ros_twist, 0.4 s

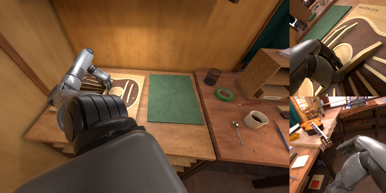R 417 -425 1245, 47 60 -65, 77 -64 -3, 96, tips 17 -13 122, 29 106 123, 6 107 125, -18 107 121. L 126 721 907, 9 -1 -100, -76 64 -7, 5, tips 17 -36 124, 25 -58 124, 6 -57 125, -13 -42 57. Base. Head 62 48. Camera 86 70 1477, 31 59 -75, 89 -46 0

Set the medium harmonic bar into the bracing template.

right_twist: {linear: {x: 0.000, y: 0.000, z: 0.000}, angular: {x: 0.00, y: 0.00, z: 0.00}}
right_gripper: {position: 0.096}
right_thumb: {thumb_x: 0.000, thumb_y: 0.000, thumb_z: 0.000}
right_index: {index_x: 0.000, index_y: 0.000, index_z: 0.000}
right_middle: {middle_x: 0.000, middle_y: 0.000, middle_z: 0.000}
right_ring: {ring_x: 0.000, ring_y: 0.000, ring_z: 0.000}
left_twist: {linear: {x: 0.002, y: -0.001, z: -0.004}, angular: {x: -0.02, y: 0.01, z: 0.01}}
left_gripper: {position: 0.000}
left_thumb: {thumb_x: 0.000, thumb_y: 0.000, thumb_z: 0.000}
left_index: {index_x: 0.000, index_y: 0.000, index_z: 0.000}
left_middle: {middle_x: 0.000, middle_y: 0.000, middle_z: 0.000}
left_ring: {ring_x: 0.000, ring_y: 0.000, ring_z: 0.000}
cmd_vel: {linear: {x: 0.000, y: 0.000}, angular: {z: 0.000}}
head: {pan: 0.00, tilt: 0.00}
